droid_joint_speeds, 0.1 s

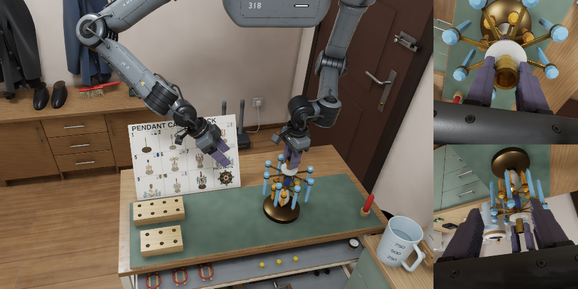R joints 8 63 -56 118 -40 -11 23, 248 -154 300, 1 62 -79, -100 2 0, 60. L joints -18 0 -18 109 -71 -96 -161, 235 73 258, 0 1 -100, -94 -34 0, 29. Torso joints 771. Base. Camera 1083 -220 1016, -78 4 -63, 3 100 2

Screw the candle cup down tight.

[0.00, 0.00, 0.00, 0.00, 0.00, 0.00, 0.00, 0.36, 0.00, -0.02, 0.01, -0.01, -0.04, -0.02, -0.10, 0.56, 0.000, 0.000, 0.000, 0.00]
